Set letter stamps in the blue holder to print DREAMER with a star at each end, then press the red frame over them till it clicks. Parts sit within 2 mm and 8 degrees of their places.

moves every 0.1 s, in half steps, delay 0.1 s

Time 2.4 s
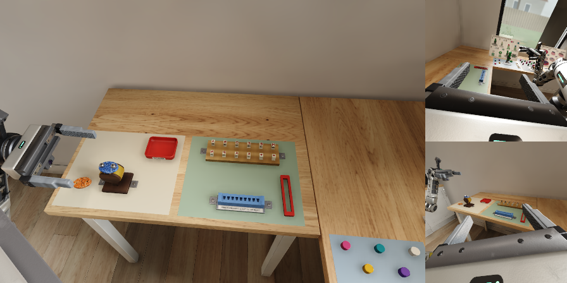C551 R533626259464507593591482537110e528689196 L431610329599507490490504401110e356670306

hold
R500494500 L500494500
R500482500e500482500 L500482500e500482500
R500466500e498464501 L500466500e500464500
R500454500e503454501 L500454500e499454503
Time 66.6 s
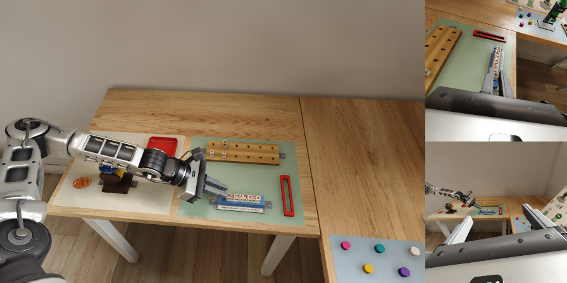C551 R538609220504507600598482497110e508672163 L505666337582557492491500400012e390618348

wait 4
L501504502
L501506502
L500510500
L500510500
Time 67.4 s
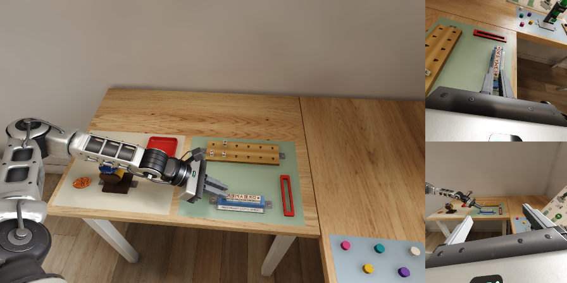C551 R538609220504507600598482497110e508672163 L505667338582557492491500400012e391618348

L500510500
L500512500
L500514500
L500512500
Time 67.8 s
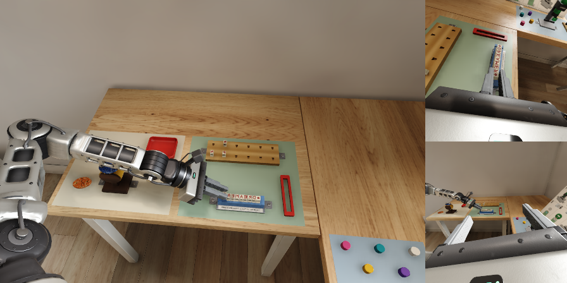C551 R538609220504507600598482497110e508672163 L505670338582557492491500400012e391619348

L500506500
hold
hold
L500500500500500500516
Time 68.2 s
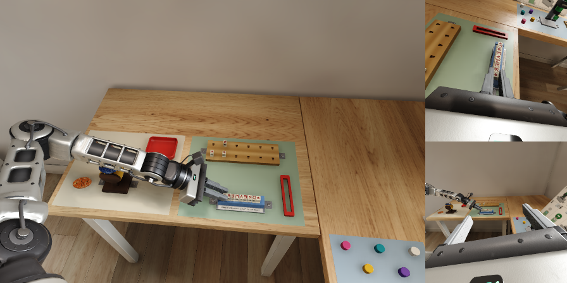C551 R538609220504507600598482497110e508672163 L505671338582557492491500400012e391619348

hold
L500500500
hold
L500498500500500500520
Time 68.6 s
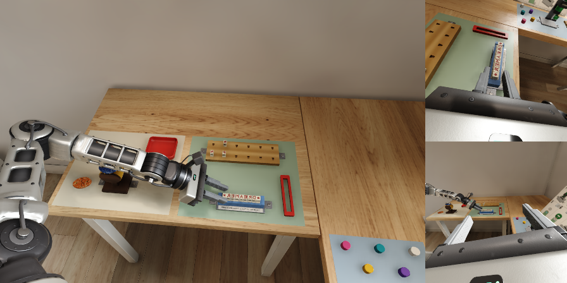C551 R538609220504507600598482497110e508672163 L505671338582557492491500400028e391619348

L500486500
L506472501500498500500
L525470506498490501500
L545476512496480505500e542520511
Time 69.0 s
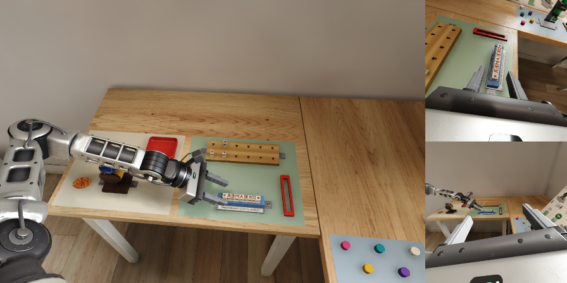C551 R538609220504507600598482497110e508672163 L506667338582557494492500400048e392619349

L557484519494472506500e558528514
L556492522494466506500
L553498521495464508500
L549500522495464508500
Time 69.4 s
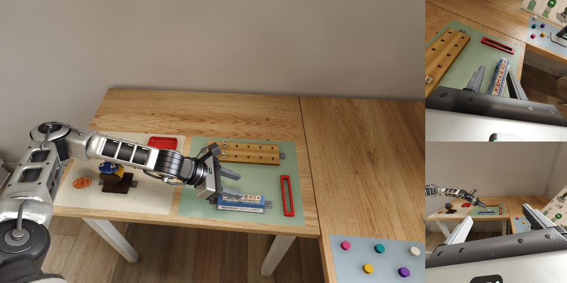C551 R538609220504507600598482497110e508672163 L518664342579561509514496401048e406627351

L545502519494464506500
L539502518494464506500
L536502516494464506500
L535502514494466506500
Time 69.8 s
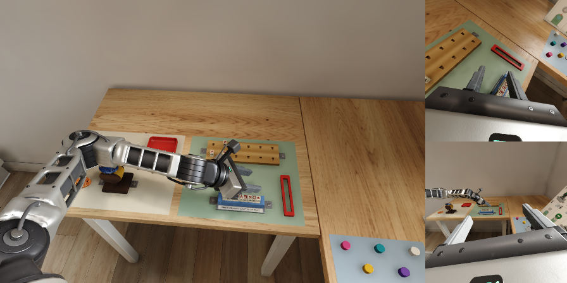C551 R538609220504507600598482497110e508672163 L527664346571566526540493409048e421634350

L532502513495466508500
L530502510495464508500
L526500508496464505500
L525502506494464506500
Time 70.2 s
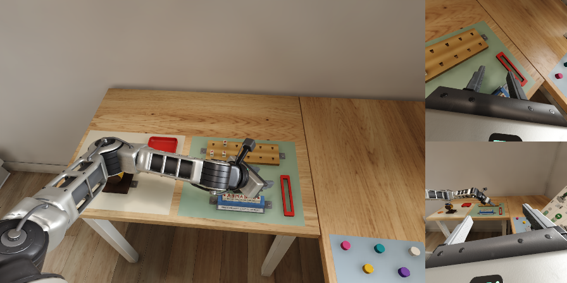C551 R538609220504507600598482497110e508672163 L534665349558570541564492423048e436637347

L524502504495466508500
L523502502495466508500
L521502499494464506500e565484479
L521502496494464506500e563472480
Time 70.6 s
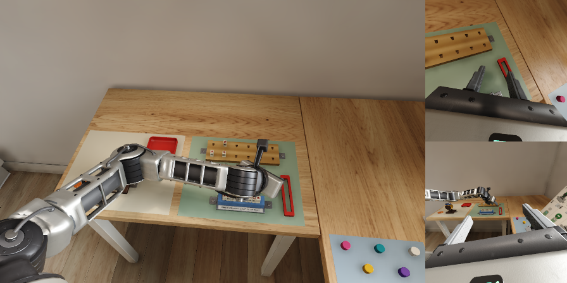C551 R538609220504507600598482497110e508672163 L539665350542575551582493443048e450636342

L520500495495466508500e563468477
L521502492495466508500e562472471
L521502489494464506500e562470467
L522504486494466506500e559468463
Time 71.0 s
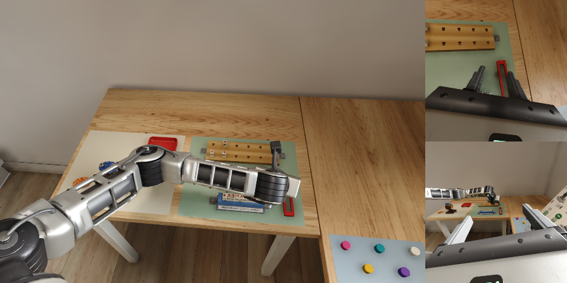C551 R538609220504507600598482497110e508672163 L544666348523579557594496467048e464630335

L519506486494468506500e556470461
L518512484496472505500e550474459
L516518488498480504500e537480465
L514522492497488502500e526486474
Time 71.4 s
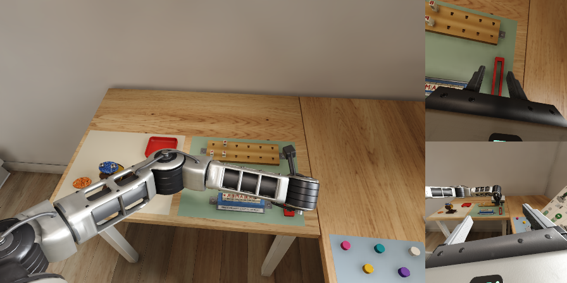C551 R538609220504507600598482497110e508672163 L548668345506581558599499490048e475624327

L508522497498494501500
L504520500
hold
hold
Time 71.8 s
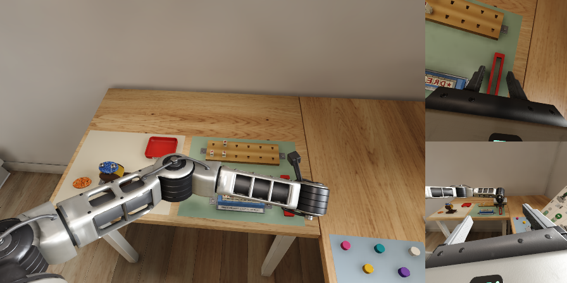C551 R538609220504507600598482497110e508672163 L550672345503582557600500494048e477624325

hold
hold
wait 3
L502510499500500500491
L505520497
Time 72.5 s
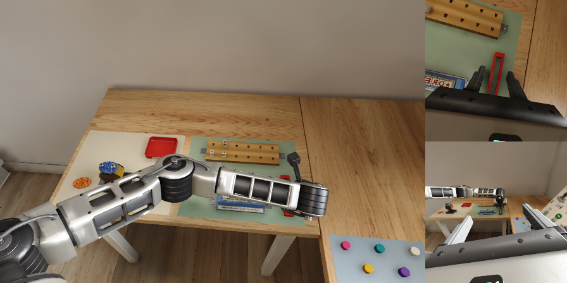C551 R538609220504507600598482497110e508672163 L550673344503582557600500494040e477624324

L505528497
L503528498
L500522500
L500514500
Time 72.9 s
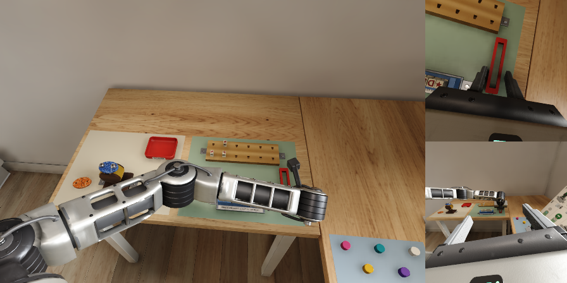C551 R538609220504507600598482497110e508672163 L551678344503582557600500494039e478627322

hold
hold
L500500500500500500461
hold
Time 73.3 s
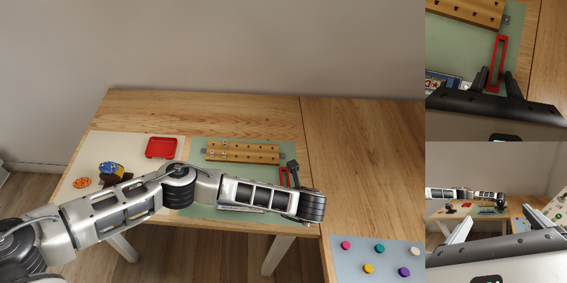C551 R538609220504507600598482497110e508672163 L551679344503582557600500494037e478627322

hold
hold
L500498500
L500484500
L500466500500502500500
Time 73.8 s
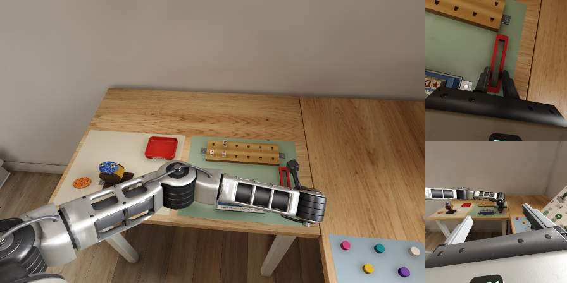C551 R538609220504507600598482497110e508672163 L551678344503582557600500494027e478626323

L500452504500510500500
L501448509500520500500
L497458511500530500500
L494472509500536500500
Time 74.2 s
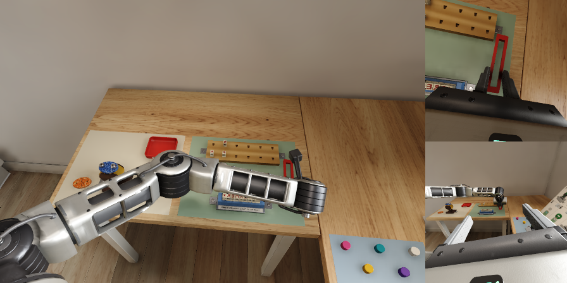C551 R538609220504507600598482497110e508672163 L550668345512582556598500480027e473622329

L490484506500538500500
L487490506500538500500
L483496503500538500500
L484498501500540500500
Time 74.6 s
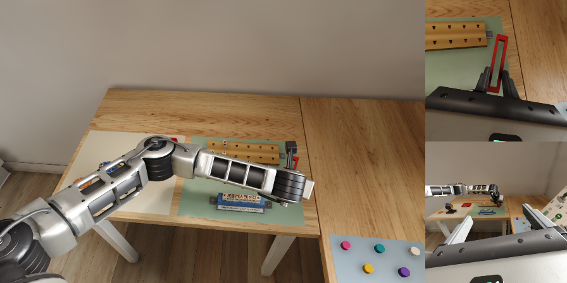C551 R538609220504507600598482497110e508672163 L548665347527582551588500452027e463622339

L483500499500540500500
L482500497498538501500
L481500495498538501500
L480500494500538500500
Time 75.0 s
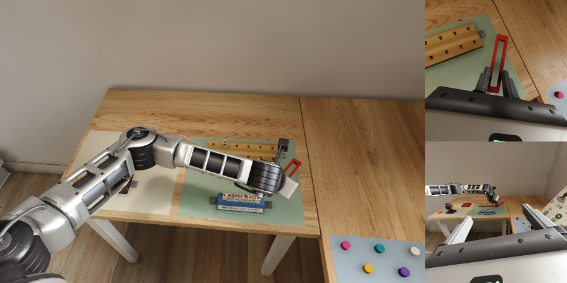C551 R538609220504507600598482497110e508672163 L544665346541582540570500428027e452622345

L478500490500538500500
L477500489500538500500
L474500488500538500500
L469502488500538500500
